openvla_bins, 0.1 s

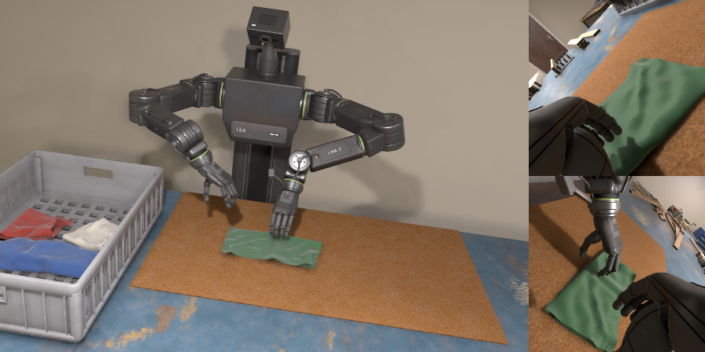R -125 67 1474, -10 90 41, 97 18 -15, 55, tips 13 6 105, 17 73 105, 3 73 105, -10 73 102, -23 75 92. L 37 154 1551, -12 92 37, 32 -31 90, 49, tips 13 -9 104, 17 -70 106, 4 -70 105, -11 -71 102, -23 -72 92. Base. Camera 807, 10 -90 -41

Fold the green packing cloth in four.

128 128 128 128 128 128 174 128 128 128 128 128 128 128 128 128 128 128 128 128 128 128 127 130 129 128 128 128 157 128 128 128 128 128 128 128 128 128 128 128 128 128 128 128 128 128 128
